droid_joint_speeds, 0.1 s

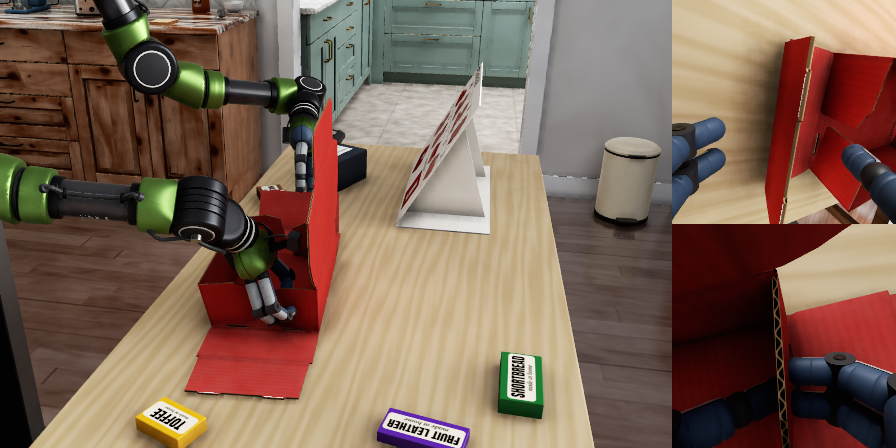R joints -10 -6 89 41 -52 82, 518 -105 25, 45 -5 -89, -16 -99 -3, 0, tips 0 -5 126, 12 10 129, -12 9 130. L joints 30 14 65 69 -112 71, 492 264 86, 5 -57 -82, 4 -82 57, 78, tips 0 48 145, 12 -47 146, -12 -47 146. Torso joints 719. Base. Camera 669 -1036 600, -8 91 -41, 100 9 0

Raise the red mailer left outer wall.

[0.00, 0.00, 0.00, 0.00, 0.00, 0.00, 1.00, 0.000, 0.000, 0.000, 0.000, 0.000, 0.000, 0.000, 0.000, 0.000, -0.13, 0.22, -0.66, -0.01, -0.01, -0.35, 0.33, 0.000, 0.000, 0.000, 0.000, 0.000, 0.000, 0.000, 0.000, 0.000, 0.000, 0.000, 0.000, 0.00]
